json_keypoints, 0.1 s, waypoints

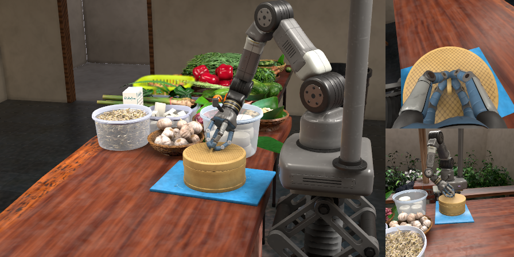R 352 -11 130, 26 70 -66, 46 -70 -55, 7, tips 0 -8 122, 8 0 123, 0 12 121, -14 0 121. Camera -26 1548 726, 26 -91 -32, -96 -27 -2
{"arm": {"points": [320.6, -94.9, 209.6, 346.0, -1.8, 137.2, 358.2, -20.2, 122.6], "thumb": [0.0, -7.9, 121.9], "index": [8.4, 0.0, 122.7], "middle": [0.0, 12.0, 121.4], "ring": [-14.2, 0.0, 121.5]}}

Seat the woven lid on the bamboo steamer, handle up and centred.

{"arm": {"points": [320.7, -95.4, 209.7, 340.1, 6.7, 144.3, 364.3, -29.8, 115.4], "thumb": [0.0, -19.9, 123.0], "index": [19.9, 0.0, 122.8], "middle": [0.0, 27.4, 122.6], "ring": [-29.8, 0.0, 122.7]}}
